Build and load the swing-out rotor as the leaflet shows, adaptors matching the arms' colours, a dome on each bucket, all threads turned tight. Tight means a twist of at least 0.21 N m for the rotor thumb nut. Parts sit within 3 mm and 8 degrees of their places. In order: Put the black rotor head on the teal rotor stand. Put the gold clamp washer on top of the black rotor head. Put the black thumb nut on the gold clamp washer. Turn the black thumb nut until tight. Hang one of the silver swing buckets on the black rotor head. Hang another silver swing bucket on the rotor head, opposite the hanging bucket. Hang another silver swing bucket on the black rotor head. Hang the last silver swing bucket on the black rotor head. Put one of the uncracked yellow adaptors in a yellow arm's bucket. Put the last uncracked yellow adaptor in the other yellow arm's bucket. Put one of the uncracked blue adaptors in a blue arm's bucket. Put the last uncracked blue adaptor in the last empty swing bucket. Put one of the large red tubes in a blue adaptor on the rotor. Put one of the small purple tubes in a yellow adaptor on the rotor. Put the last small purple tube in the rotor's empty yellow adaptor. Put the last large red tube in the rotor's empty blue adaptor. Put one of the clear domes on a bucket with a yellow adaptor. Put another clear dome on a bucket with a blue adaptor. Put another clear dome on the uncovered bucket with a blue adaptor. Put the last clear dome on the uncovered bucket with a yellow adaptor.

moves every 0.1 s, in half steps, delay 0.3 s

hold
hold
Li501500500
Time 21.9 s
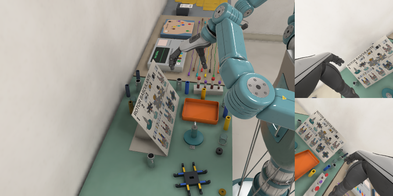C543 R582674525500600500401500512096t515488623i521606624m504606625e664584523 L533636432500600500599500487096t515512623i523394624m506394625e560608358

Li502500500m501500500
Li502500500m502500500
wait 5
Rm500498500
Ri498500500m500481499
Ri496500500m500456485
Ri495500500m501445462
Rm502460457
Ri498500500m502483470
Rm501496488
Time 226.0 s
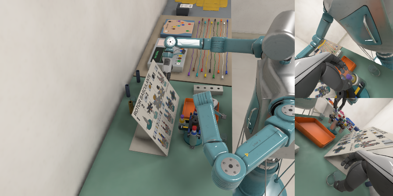C543 R521735535499600497471497404050t515514624i524580625m506580625e595691556 L562714437500600502455502411030t514477624i524432625m507432625e556677346

Lt502491499
hold
hold
hold
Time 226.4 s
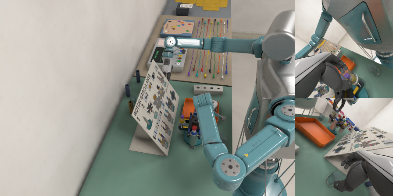C543 R521735535499600497471497404050t515514624i524580625m506580625e595691556 L562716437500600502455502411030t514477624i524432625m507432625e556677346

R498518500t501503500i500499500 L500504500
R496536500t501507500i499497500m500498500 L500508500t500493499i499504499m499503499
R498544500t500505500i500495500m500495500 Lt500498500i500501500m500501500
R498538500t500504500i500495500e498506494 L500502500500498500500t500501500i500499500m500499500
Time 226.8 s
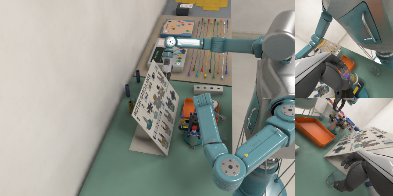C543 R521735535499600497471497404050t515514624i524580625m506580625e595691555 L562716437500600502455502411031t516477625i524432625m507432625e556677346

R500524500t500503500i500495500m500495500 L500500498t500501500i500498500
Rt500503500i500495500m500495500 L500496498t500502500i500498500m500498500
Rt500503500i500495500m500495500 L500480500t500502500i500497500m500497500
Rt500504500i500495500m500495500 L500460500t500505500i500495500m500494500
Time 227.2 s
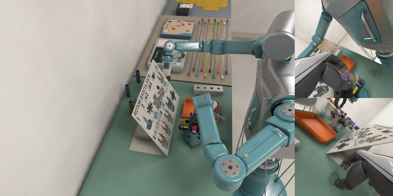C543 R520744535499600497471497404040t515520624i524574625m506575625e594693554 L562717437500600502455502411033t515479625i524431626m507431625e556678345

Rt500504500i500495500m500495500 L500450494t500503500e500472496
Rt500501500i500499500m501500500 L499450480t500501500
Rt500506499i499498499m500499499 L496456454
R500498500t501511497i499496498m500497498 L492464432
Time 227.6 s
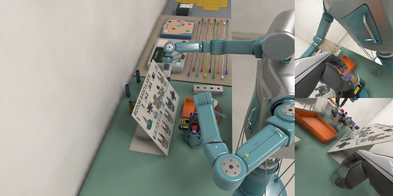C543 R520744535499600497471497404032t515522624i524569626m506569625e594693554 L562711437500600502456502410041t515482625i524426626m507426626e556674345

R504486500t501514497i499493498m500494498 L489478426
R512474504500502500500t501512497 L490492434
R532468513500508500500 L495498462
R557468520500514500500 L497500486
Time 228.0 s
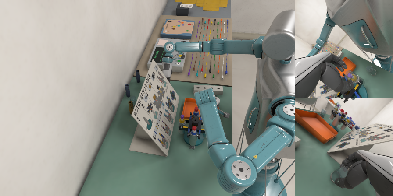C543 R520744535499600497471497404031t515524624i524569625m506569625e594693554 L561703426500600502456502410043t515482625i524425626m507424626e563671336

R581472517498518500500
R594474503498520500500
R587472479500518500500
R572468455500518498500
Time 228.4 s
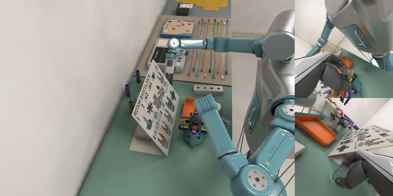C543 R527738537499600497466497406030t515524624i524569625m507569625e602693562 L560702419500600503456502410043t515482625i524425625m507424626e567671332

R552464432498518498500
R535458415498520500500
R521454405498518500500
R510450402498518498500e470490493
